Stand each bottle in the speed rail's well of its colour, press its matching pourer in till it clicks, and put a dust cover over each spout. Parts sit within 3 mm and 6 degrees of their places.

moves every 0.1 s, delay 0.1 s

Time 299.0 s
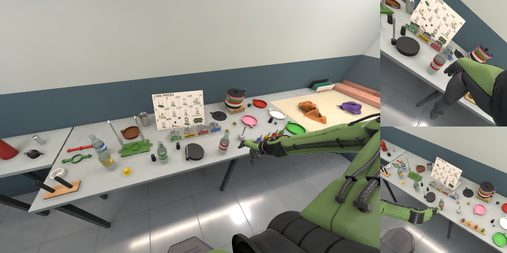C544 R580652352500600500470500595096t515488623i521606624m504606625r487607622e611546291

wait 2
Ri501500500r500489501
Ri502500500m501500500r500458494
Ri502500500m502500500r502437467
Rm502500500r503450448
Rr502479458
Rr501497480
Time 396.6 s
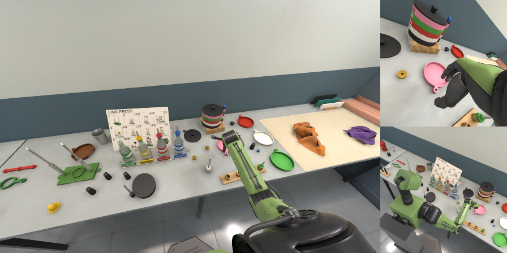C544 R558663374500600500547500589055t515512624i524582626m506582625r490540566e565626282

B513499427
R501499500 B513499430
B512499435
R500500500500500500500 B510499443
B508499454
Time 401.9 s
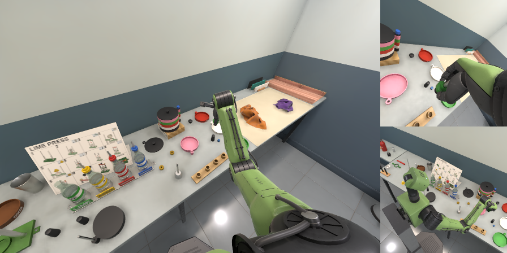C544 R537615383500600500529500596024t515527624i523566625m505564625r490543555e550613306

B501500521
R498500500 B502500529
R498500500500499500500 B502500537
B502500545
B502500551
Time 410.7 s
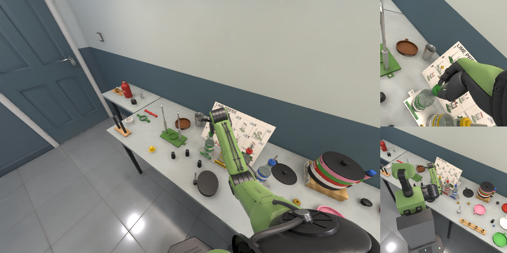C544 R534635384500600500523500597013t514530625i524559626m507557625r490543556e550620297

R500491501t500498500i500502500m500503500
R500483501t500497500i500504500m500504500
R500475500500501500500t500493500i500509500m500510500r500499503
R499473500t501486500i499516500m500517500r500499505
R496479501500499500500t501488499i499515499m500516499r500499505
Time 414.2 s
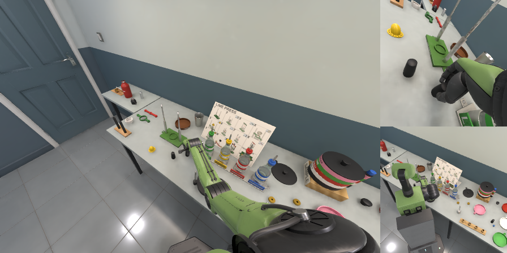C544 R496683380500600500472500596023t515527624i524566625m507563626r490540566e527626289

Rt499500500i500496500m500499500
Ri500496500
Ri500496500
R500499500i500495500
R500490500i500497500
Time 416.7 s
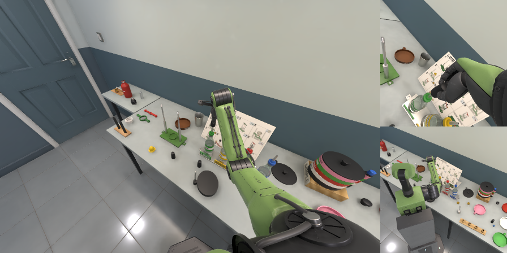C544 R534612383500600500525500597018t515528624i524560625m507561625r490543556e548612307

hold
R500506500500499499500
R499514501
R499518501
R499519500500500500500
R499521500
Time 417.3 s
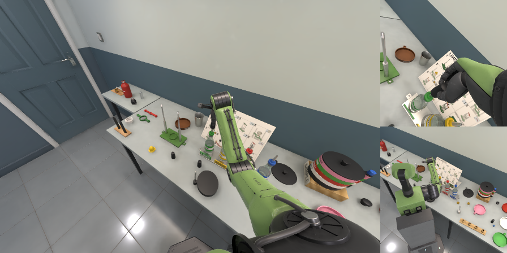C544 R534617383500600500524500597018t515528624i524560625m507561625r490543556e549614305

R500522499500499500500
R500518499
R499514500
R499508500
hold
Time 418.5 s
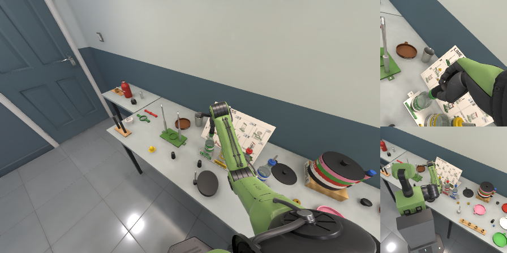C544 R534627383500600500523500597021t514527625i524561625m507563625r490543556e549617301

R499481501t500496500i500504500m500504500
R496482501t501489500i500514500m500513500r500498504
R489493503500496500500i500514500m500513500r500497506
R481506505500492500500r500497507
R472518506500489500500t500498500r500499506
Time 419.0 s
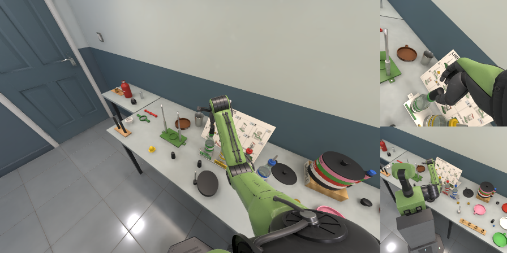C544 R532620384500600500521500598042t515517625i524574625m507574625r490541559e547615304

R465525505500486500500
R462529503500485500500
R461531502501485500500r500501501
R461533500501486500500
R461534497500486500500r500500501
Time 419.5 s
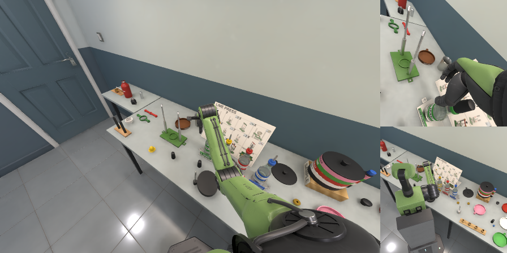C544 R514634386500600500496500600048t515515625i524578625m507578625r490540565e536619300

R461533495500487500500
R461533494500487501500
R462534492500488500500
R463534490501488500500
R464533488501489501500
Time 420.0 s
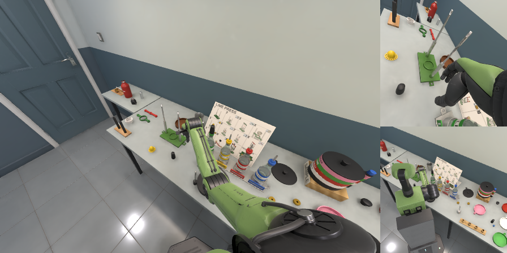C544 R493653384500600499471501596048t515515625i524578625m507578625r490540566e524621294

R465532487500489500500
R468530486500490500500
R472525486500492501500
R479519488500494501500
R486512492500496500500
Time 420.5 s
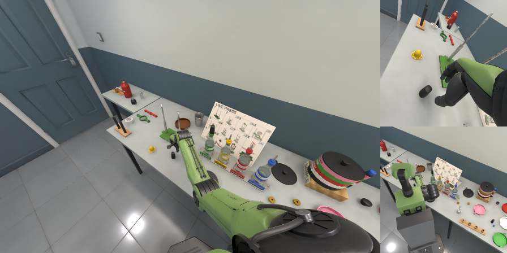C544 R475669377500600500453500588048t515515625i524578625m507578625r490540566e516623289

R493506496500498500500
hold
hold
hold
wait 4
R499504500t500506500i500495500m500495500
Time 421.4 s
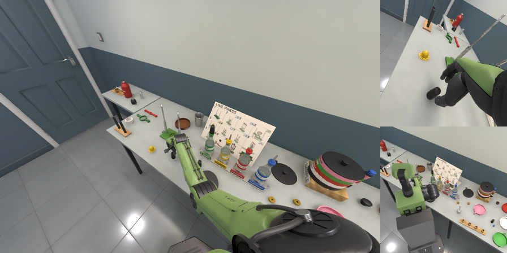C544 R471673375500600500449500586048t515515625i524578625m507578625r490540566e514623288

R499509500
R499514500i500495500m500495500
R500516500t500505500i500495500m500495500
R500516501500501500500t500504500i500495500m500495500
R500514501t500505500i500495500m500495500
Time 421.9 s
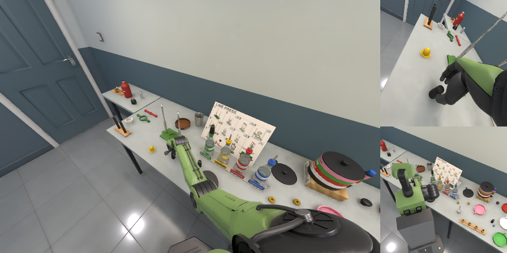C544 R471678375500600500449500586035t515521625i524572625m507572625r490540566e514622289

R500511500t500505500i500495500m500495500
R500508499t500505500i500495500m500495500
Rt500505500i500495500m500495500
Rt500505500i500495500m500495500
R500500500t500502500i500499500m500499500
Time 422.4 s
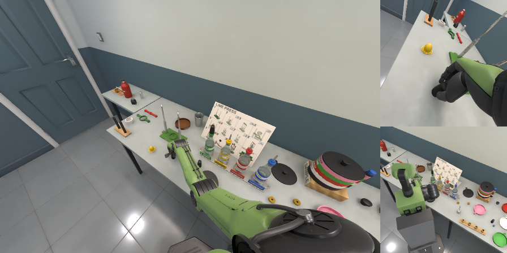C544 R471683375500600500450500587021t515528625i524564625m507564625r490540566e514622290

Rt500507498i499498499m499498499r500500499
Rt501513496i499496498m499496497r500500497
Rt501516495i499493498m499493497
R500499500t501514496i499493498m500493497r500500497
R500490500i498492498m500492497r500500497
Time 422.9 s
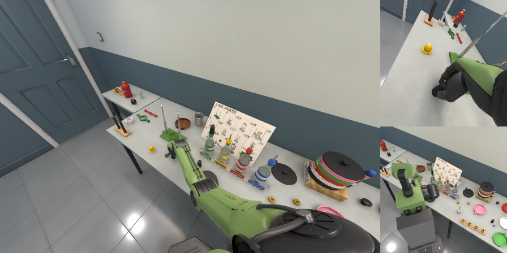C544 R471683375500600500450500587018t515530624i524563625m506564625r490540564e514622290

R502480501t500509497i499494498m500494498r500500497
R507471505500501500500r500500497
R513465509500503500500r500501497
R518458512500505500500i499496499
R521455513500506500500
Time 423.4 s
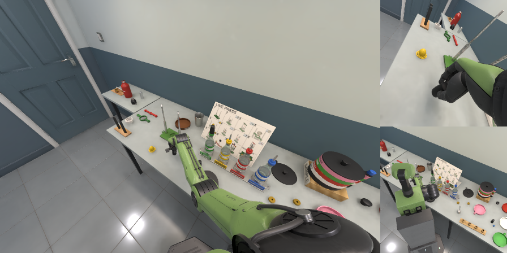C544 R474671377500600500452500588018t515529624i524562625m506563625r490540559e515622290

R522453515500507500500r500501498
R522453515500508500500t501512497i499494498
R523453515500508500500
R523453515500508500500r500501499
R524454515499508500500t501510498i499496499
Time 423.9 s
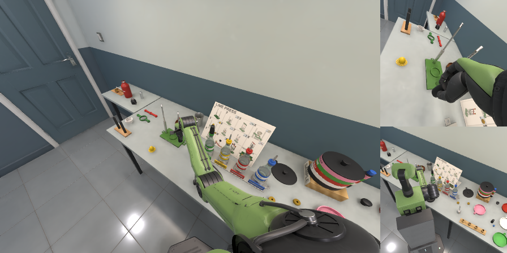C544 R486646385500600500464499593018t515529624i524562625m506563625r490542556e520619297

R524454516499509500500
R524454516500509500500
R523454515500508500500i499495499
R521457514500507500500
R519463512500506500500
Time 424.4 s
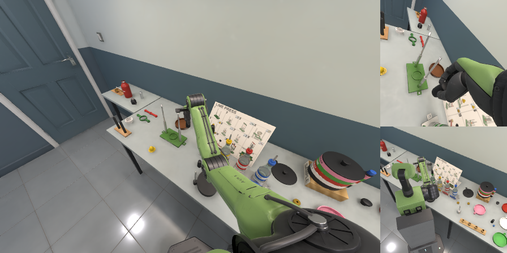C544 R499621393500600500480500598019t515529624i524563625m506563625r490543556e525608309

R515472509500505500500
R511481506500503500500
R506491503
R502497501
R500500500500500500500
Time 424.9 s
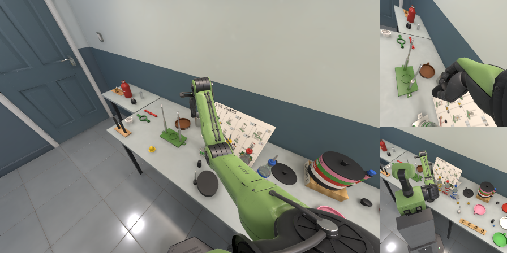C544 R506607397500600500488500599019t515529624i524562625m506563625r490543556e527600316

hold
R500500500
hold
B497500496
B488500483
R501499499 B477501464
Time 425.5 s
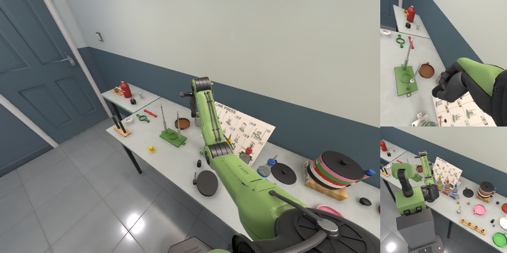C544 R506607397500600500488500599019t515529624i524562625m506563625r490543556e527600316

B467502448
R505496494 B461502441
B461502442
B466502448
Rt500511497 B474501460
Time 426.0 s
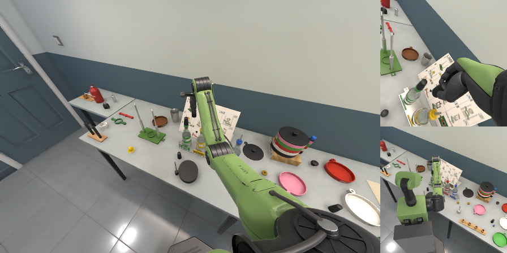C544 R506607398500600500488500599019t515529624i524562625m506563625r490543556e524600319

B485500479
R497502504
hold
R498502503
hold
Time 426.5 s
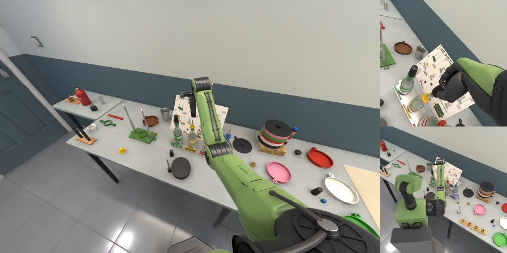C544 R506607398500600500488500599019t515529624i524562625m506563625r490543556e528600315

hold
hold
hold
hold
R497510502
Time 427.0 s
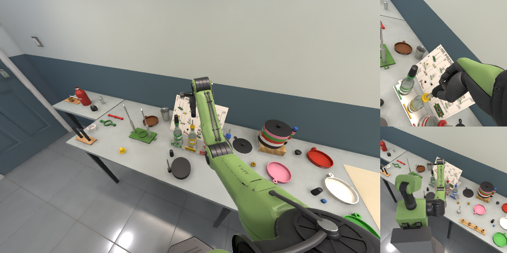C544 R506607398500600500488500599019t515529624i524562625m506563625r490543556e527600316

R496518502500499500500
R497520501
R499520500
R499520500
R499519500
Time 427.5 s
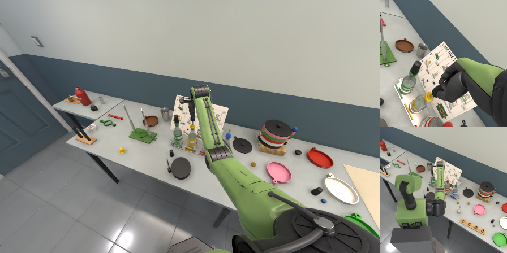C544 R504617398500600500487500599019t515529624i524562625m506563625r490543556e528603314

R500520499
R500521499
R500519500
R500514500
R500508500
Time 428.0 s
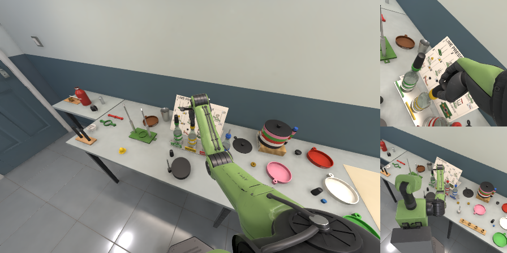C544 R504627398500600500487500599019t515529624i524562625m506563625r490543556e528608310

hold
Rt500512497i499494498
Rt501513496i499493498m500494498
Rt501511497i499495498m500495498
R500501500t500504499i500498499m500498499
R500499500t500499500i500501500m500501500
R500493500t500498500i500502500m500502500
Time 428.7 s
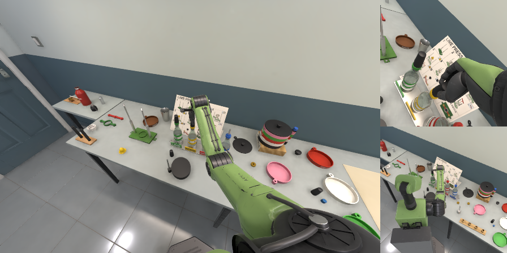C544 R504628398500600500487500599019t514529624i524563625m506564625r490543556e528608310

R500487500t500497500i500504500m500503500
R499481500t500496500i500505500m500504500
R497480499500499500500t500489500i500512500m500512500r500498504
R490487496500496500500t501489500i500512500m500512500r500497506
R482498492500494500500r500498507
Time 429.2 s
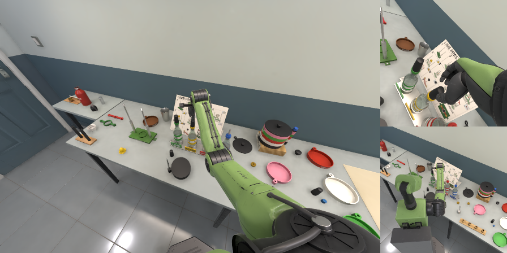C544 R503620398500600500486500599038t514520625i524572625m506573625r490541558e528606312

R474510487500491500500r500500506
R470520483500490500500t500499500
R471530481500490500500
R474537480500490500500r500500501
R478541482500492500500
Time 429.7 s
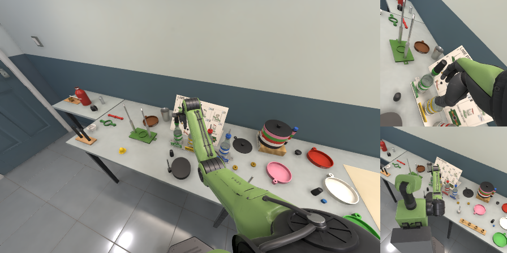C544 R488632389500600500467500595049t515515624i524578625m506579625r490541565e520613303

R480543484500493500500
R480544487500493500500
R479544489500493500500
R477544492500494500500
R477543494500494500500
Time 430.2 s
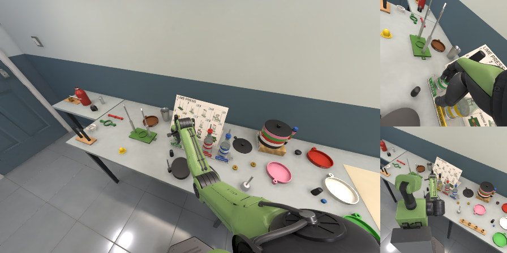C544 R478654382500600500456500590049t515515624i524578625m506579625r490540566e517619295

R479539494500495500500
R482533495500496500500
R486525496500497500500
R490517498
R495508499
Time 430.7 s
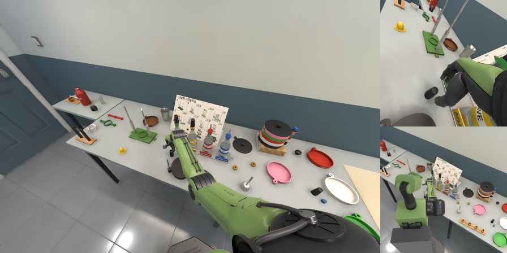C544 R468673380500600500449501586049t515515624i524578625m506579625r490540566e512618294

hold
R500499500501500500500
hold
R500501500500500500500t500504500i500496500m500496500
R500505500t500505500i500495500m500495500
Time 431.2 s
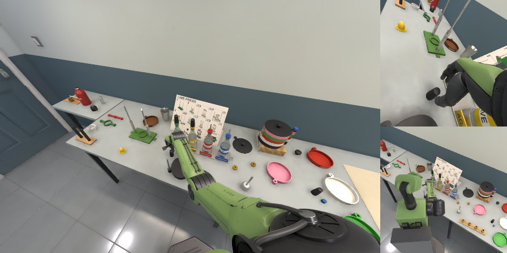C544 R468673380500600500449500586049t515515624i524578625m506579625r490540566e512618294

R500509499t500505500
R500513499t500504500i500496500m500496500
R500515500500501500500t500504500i500496500m500496500
R500515500t500504500i500496500m500496500
R500514500t500504500i500496500m500496500
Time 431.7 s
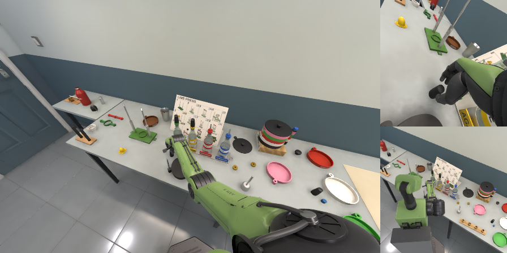C544 R468679380500600500450500586034t515522625i524571625m506571625r490540566e512617295

R500511500t500505500i500496500m500496500
R500507500t500505500i500496500m500496500
Rt500505500i500496500m500496500
Rt500505500i500496500m500496500
Rt500505500i500496500m500496500
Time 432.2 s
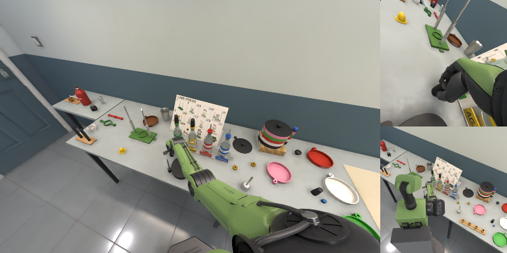C544 R468684380500600500450500586021t515529625i524565625m506565625r490540566e512616296

Rt500501499i499500500m501500500
Rt500506498i499498499m500498499
Rt501512496i499495498m500495497r500500497
R500499500t501515496i499493498m499493497
R500490499r500500497
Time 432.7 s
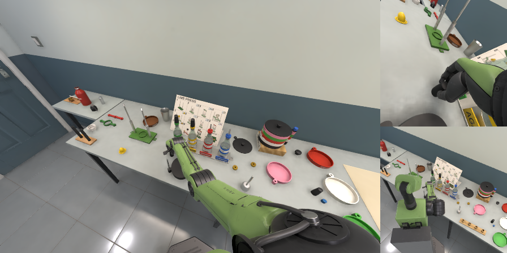C544 R468683380500600500450500586018t515531624i524564625m506564625r490541563e512616296

R501480499m500494498r500500497
R506470498
R512462496500501500500t501512496r500500497
R518458495500503500500
R522457496499504500500r500501497
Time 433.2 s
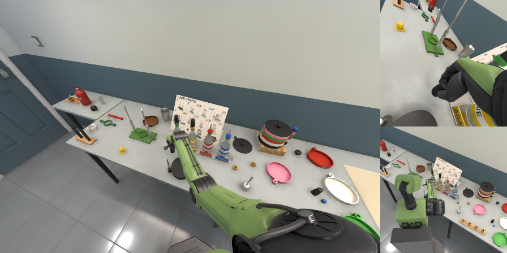C544 R472669378500600500451500587018t515531624i524564625m506564625r490541560e513620292

R525457496499505500500
R526457497500506500500
R528458498500507500500r500501498
R530459499499509500500
R532460500499510500500
